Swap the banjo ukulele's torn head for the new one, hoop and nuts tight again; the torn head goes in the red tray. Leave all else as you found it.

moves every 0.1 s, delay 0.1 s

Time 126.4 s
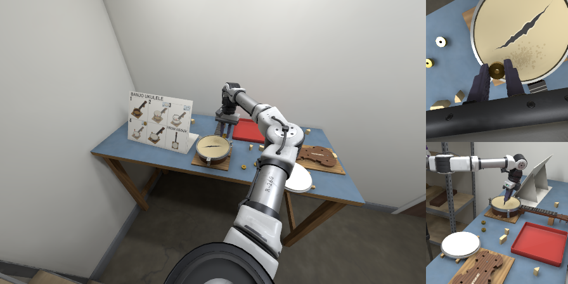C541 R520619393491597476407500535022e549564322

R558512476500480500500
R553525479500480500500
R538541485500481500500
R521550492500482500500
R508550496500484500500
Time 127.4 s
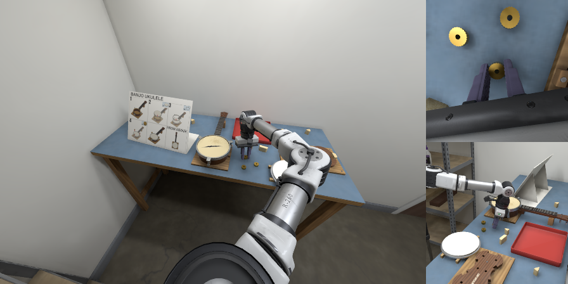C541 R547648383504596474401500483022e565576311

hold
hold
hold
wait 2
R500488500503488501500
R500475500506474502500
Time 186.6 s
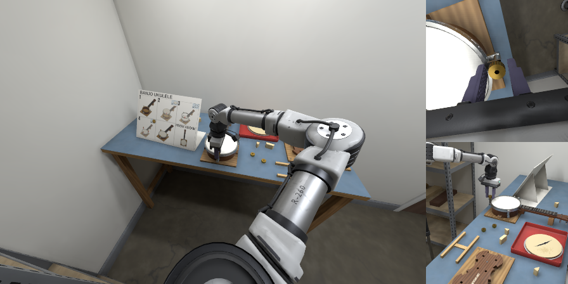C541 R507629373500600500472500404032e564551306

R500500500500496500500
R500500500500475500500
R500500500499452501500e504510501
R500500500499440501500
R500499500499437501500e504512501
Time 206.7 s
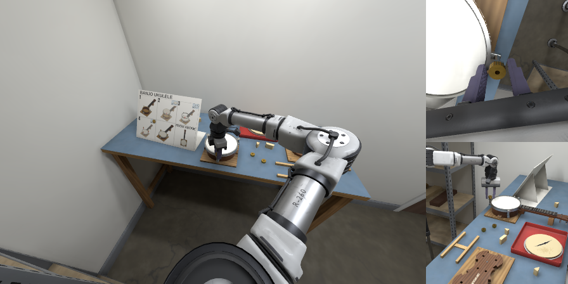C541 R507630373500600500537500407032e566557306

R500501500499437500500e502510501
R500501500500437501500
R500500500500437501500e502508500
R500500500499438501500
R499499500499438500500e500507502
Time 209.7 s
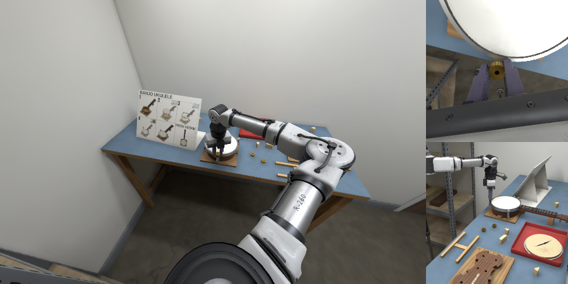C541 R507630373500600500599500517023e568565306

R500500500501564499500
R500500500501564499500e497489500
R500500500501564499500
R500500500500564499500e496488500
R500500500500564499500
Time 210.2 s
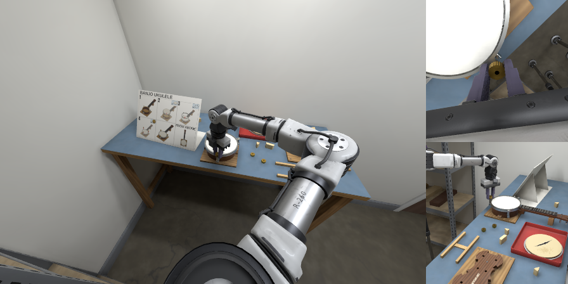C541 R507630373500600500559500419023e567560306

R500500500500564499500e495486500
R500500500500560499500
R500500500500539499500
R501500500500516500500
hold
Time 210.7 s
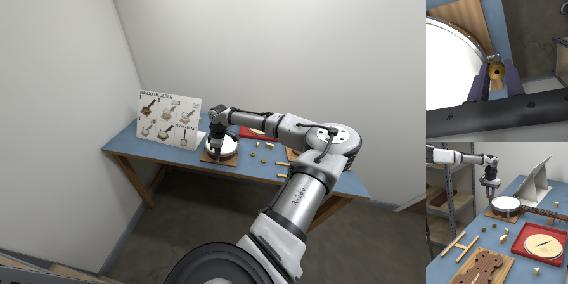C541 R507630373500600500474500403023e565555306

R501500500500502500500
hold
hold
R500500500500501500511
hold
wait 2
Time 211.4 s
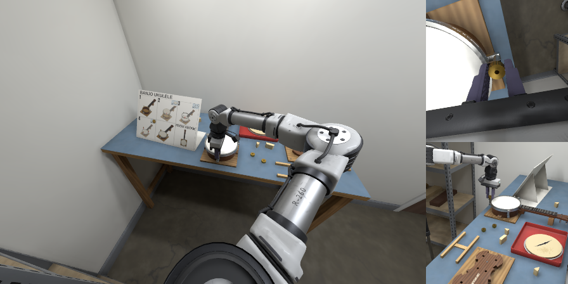C541 R507630373500600500473500404031e565555306

R500498500500498500500
R500486500500487500500
R504475500500473500506e501493496
R520473501499458500500e508495489
R537480502499448501500e517507484
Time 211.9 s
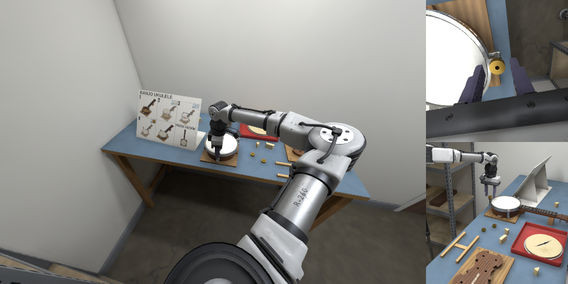C541 R508625373500600501490501400040e566553305

R550490504499443501500e523519481
R556497504500442501500e523520479
R556500504500442501500e520517479
R556500503500443500500e516514482
R555500504500443500500e512511486
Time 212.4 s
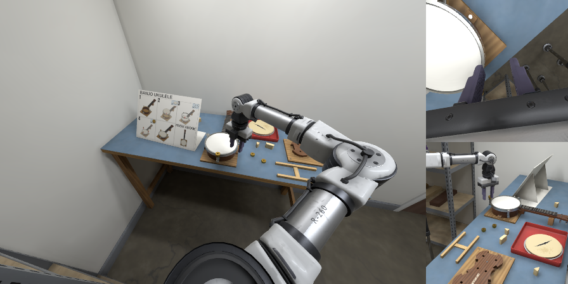C541 R532620375500600501577501436040e576560295

R555500504499443500500e510510487
R554503504500444500500e509512489
R552510503500444501500e508515491
R547519503500444500500e507521493
R534532503500446500500e505526496
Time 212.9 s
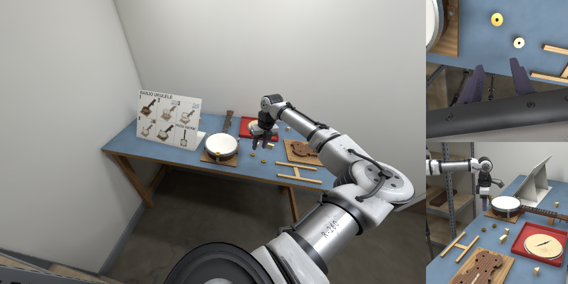C541 R561621377500600500595500530040e581567288

R521539502500451500500e503525499
R510536501500461500500
R503525500500473500500
R500513500501486500500
hold
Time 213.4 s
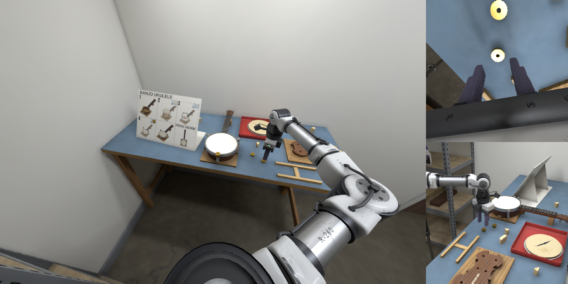C541 R571637377500600500548500588040e583578288

hold
hold
R500508501500500499496
R499517502499500499494
R499521502499500500500
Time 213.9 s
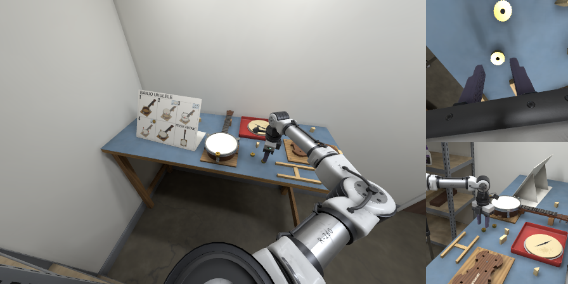C541 R571640378501600500544499590040e583579287

R499520502
R500515501e499505501
R500510500501500500466
hold
R500503500500500500500
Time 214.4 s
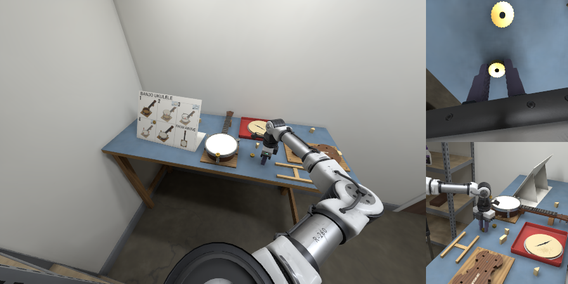C541 R571649378500600500544499590023e582584289

R500503500
hold
hold
R500491500500490500500
R500476500500479500500
R499459501500469500500
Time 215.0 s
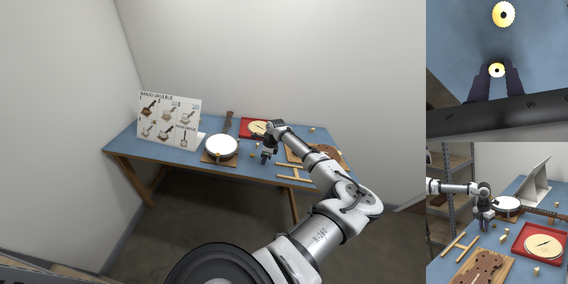C541 R571648378501600500540500592023e582584288

R496450503499462501500e497474505
R487448512499456501500e491473514
R476453522499452500500e483476526
R463469533500450500500e475484536
R455484540500450501500e468492542
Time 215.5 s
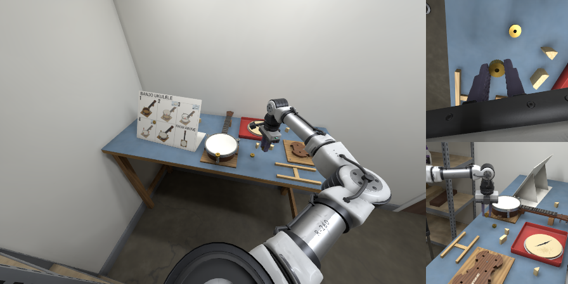C541 R566625383500600500472500596023e579573294

R453496542500451501500e464498542
R455500541501453500500
R461503536501458500500
R468506529501465500500
R481513517500474500500
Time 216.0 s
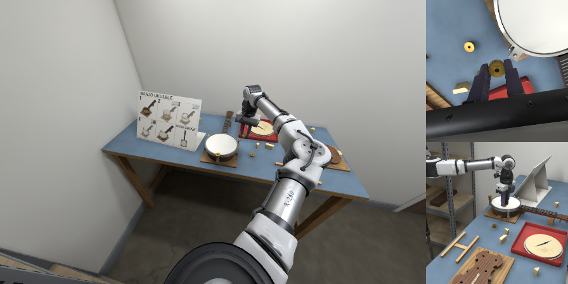C541 R543621403500600500410501543023e561571315

R493517507500482500500
R499512501500490501500
hold
R500500500
hold
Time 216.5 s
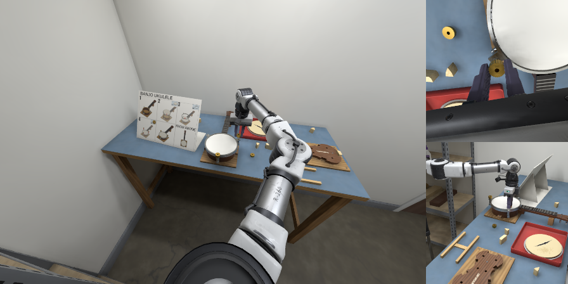C541 R538627407500600500401500515023e556575319

hold
R501503499501500499500e503498498
R502506497e506499495
R502506497
R500505499
R500504500
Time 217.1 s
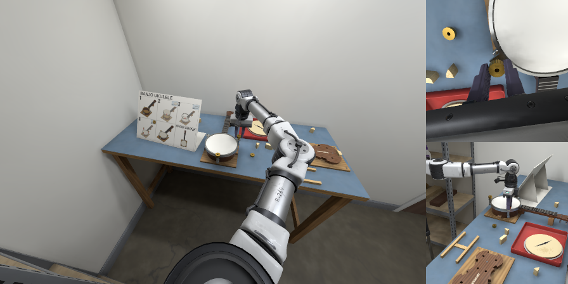C541 R539628406501600501401501515023e557574318

R500504500
hold
hold
R500502500500525500500
R500502500500550500500e500501500
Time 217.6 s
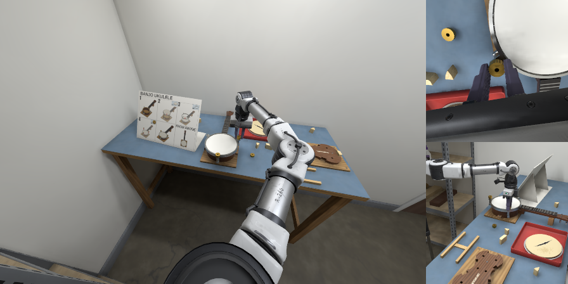C541 R539629407501600500401501515022e557575318

R500502500500562500500
R500502501500563499500e499499499
R500502501500563499500
R500502501501564499500e500498500
R500502501501564499500
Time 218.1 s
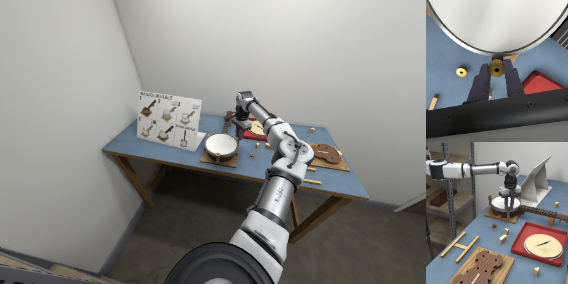C541 R539629407500600500459500591022e557575318

R500502501500564499500
R500502501500563500500e499500501
R500502501501563500500
R500502501501564499500e500497500
R500502501501564499500
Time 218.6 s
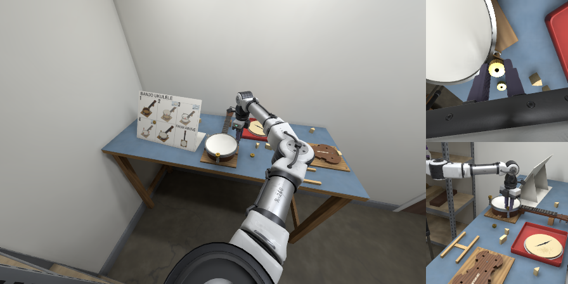C541 R539630406500600500564500576022e557575318

R500502501501563499500
R500502501501563500500e501501500
R500502501501564500500
R501502501501564499500e500499501
R501502501501563499500
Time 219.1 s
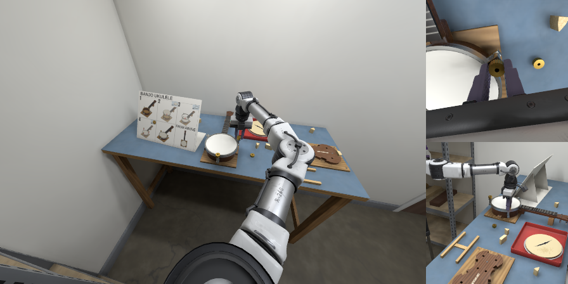C541 R539630406500600500597500475022e557575318

R501502501501563499500e500497501
R501502501500564499500
R501502501500564499500
R501501501500564499500e499498501
R501500501501563499500
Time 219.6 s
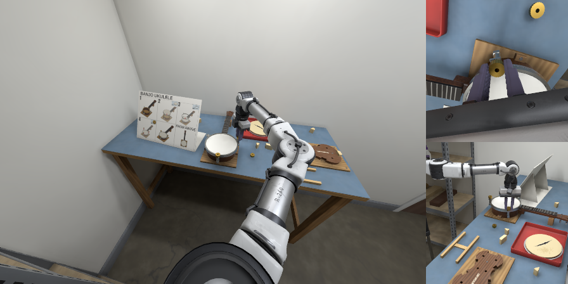C541 R539630406500600500519500402022e557575318

R501499501501563499500
R501498501500560499500e499496499
R501498501500539499500
hold
hold
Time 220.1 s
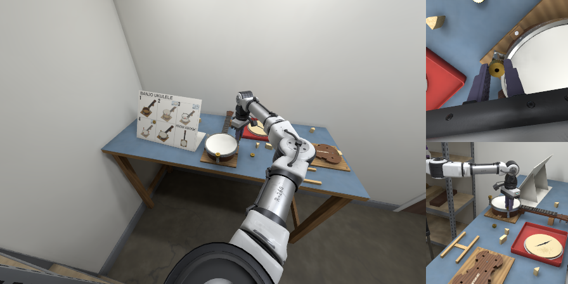C541 R539629406500600500428500431022e557573318

hold
R501499501
R501500501501500500510
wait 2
R501501501500500499500
R500500500500496499500
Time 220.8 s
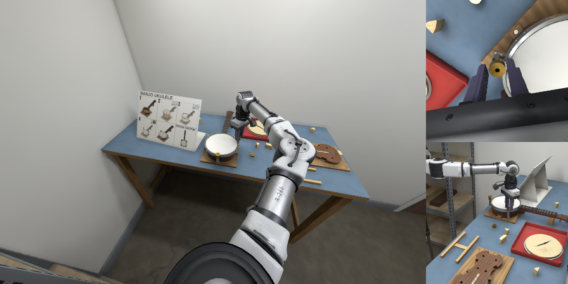C541 R539629407500600501426500433032e557573318

R499500499500475500500
R500500500500452501500
R500501500499439501500e500501499
R500501500499437500500
R500500500500437500500e500500501
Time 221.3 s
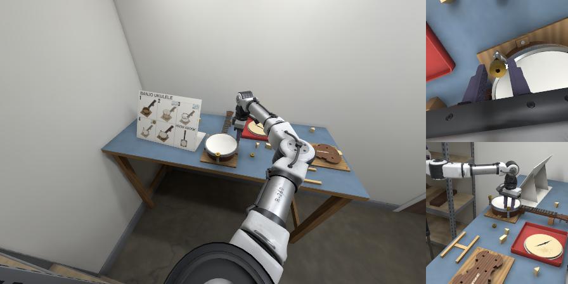C541 R539630406500600500473500404032e557574318

R500500500500437501500
R500500500499437501500e499498500
R500500500499437500500
R500499500500436500500
R500500500500436501500e501502500
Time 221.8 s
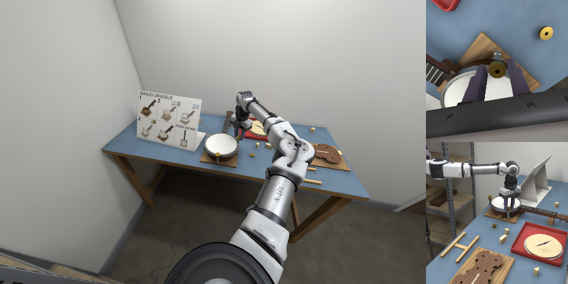C541 R539629406501600500575500434032e557574318

R500501500499437501500
R500500500499437500500e499499500
R500500500500437500500
R500499500500437500500e500499501
R500500500499437501500
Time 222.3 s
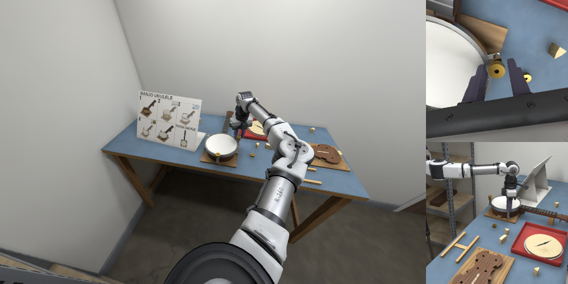C541 R539630406501600500592499540032e557575318

R500500500499437500500e499498500
R500501500500437500500
R500500500500437500500
R500500500499437501500e500499499
R500500500499437501500
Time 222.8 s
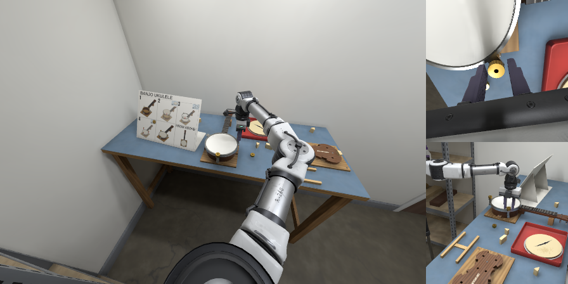C541 R539630406501600500504499600032e557575318

R500499500500437501500
R500500500500437501500e501501499
R501500500500437500500
R500500500500441500468e500497500
R499500500500461500500
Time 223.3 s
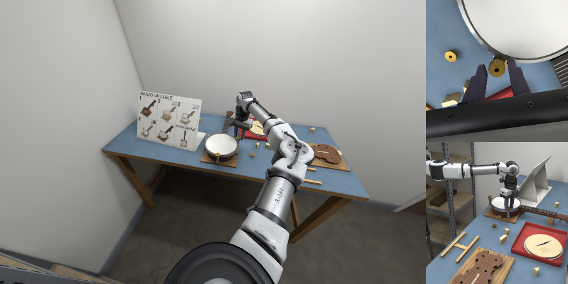C541 R539630406500600500412500547032e557576318

R500500500
R500500500
hold
R500500500500500500500
R500500500500504500500
R500500500500525500500
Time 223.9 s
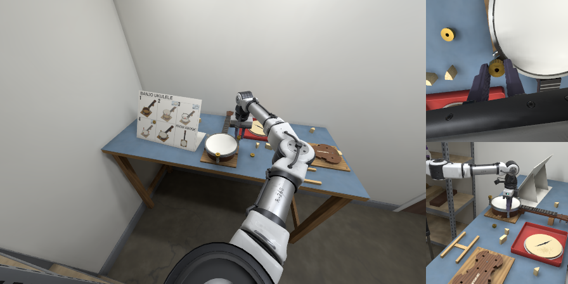C541 R539630406501600501401501515023e557575318

R500500500500548500500
R500501500500560500500e500499499
R500501500500563499500
R500501500500563499500
R500501500501563499500e501500500
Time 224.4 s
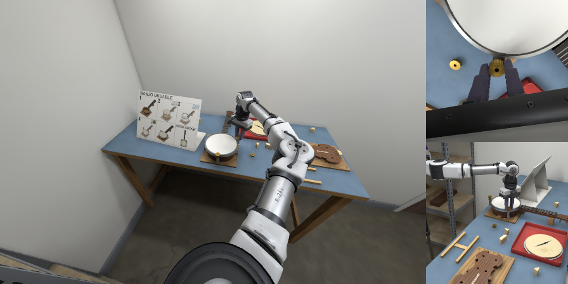C541 R539629407500600500440500580023e557575318

R500501500501563499500
R500501501500563499500e499498499
R500501501500563500500
R500501501501563499500
R500501501501564499500e500498501
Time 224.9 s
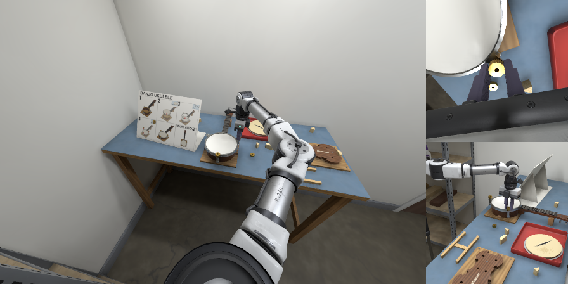C541 R539629406500600500546500589023e557575318

R500501501501564499500
R500501502501563499500
R500501502501563499500e500500499
R500501502501563499500
R500501502501563499500e500496499
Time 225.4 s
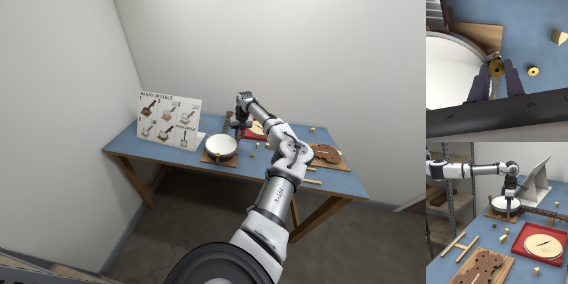C541 R539630406500600500600500497023e557575318

R501501502501563499500
R501501501501563498500
R501501501501564498500e501499499
R501501501501564499500
R501501501501563499500e500496500
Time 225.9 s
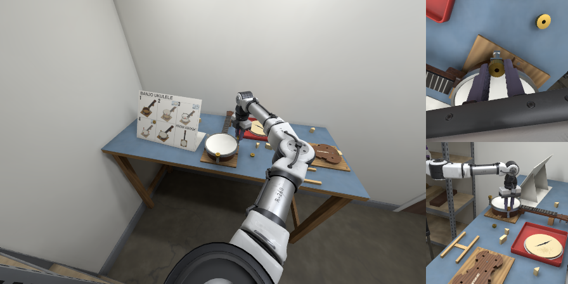C541 R539630406500600500540500408023e557575318

R501501501500563499500
R501501501500563499500
R501501501501559499500e500498501
R501501500500539499500
hold
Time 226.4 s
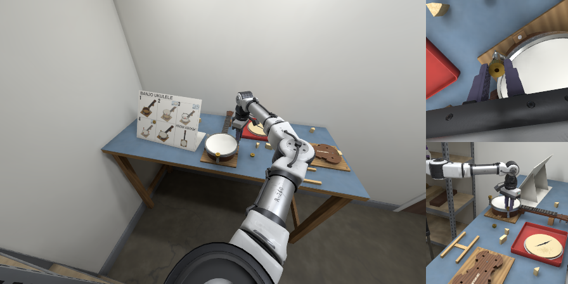C541 R539630406500600500437500423023e557574318

hold
hold
R501501500500500500510
hold
hold
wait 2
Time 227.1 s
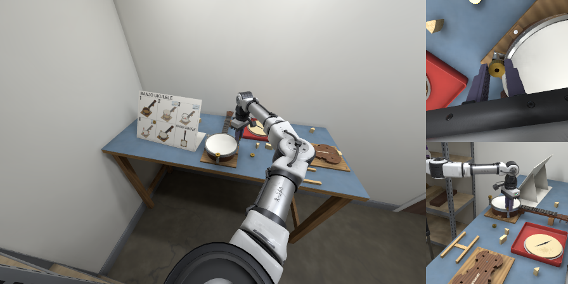C541 R539630406500600500426500432031e557574318

hold
R499499500500486500500
R500500500500463500500
R500500500500445500500e500500501
R500500500500438500500
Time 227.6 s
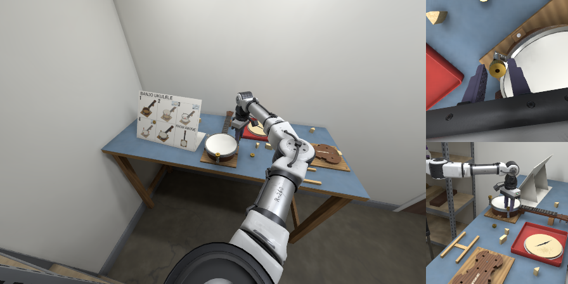C541 R539630406500600500444500417033e557574318

R500499500500437501500
R500500500499437501500e500501499
R500501501499437500500
R499500501500436500500e499499501
R500500500499436501500
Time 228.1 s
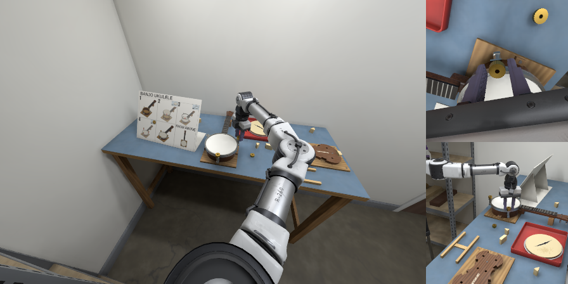C541 R539630406501600500549500413033e557575318

R501499500499437501500e499499501
R500500500500437500500
R500500500500437500500
R500501500499437500500e499499500
R500500500499437501500
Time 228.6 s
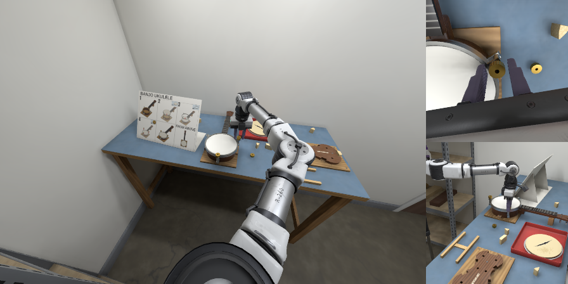C541 R539630407501600501600499507033e557576318

R500499500500437501500
R500500500500437501500e501500499
R500500500500437500500
R500500500500437500500
R500500500499437500500e499499500
